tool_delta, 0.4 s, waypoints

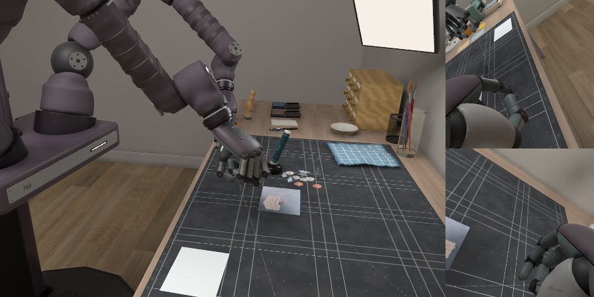R 46 398 778, -3 100 1, 91 3 -42, 13, tips 16 21 122, 16 63 123, 7 35 80, -9 32 70, -22 32 63. L -5 434 1189, 0 100 0, -2 0 100, 0, tips 32 -82 98, 22 -121 137, 5 -32 67, -9 -30 61, -22 -31 56. Camera 509, 1 37 93, 100 -2 0

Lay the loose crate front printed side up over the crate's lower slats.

done
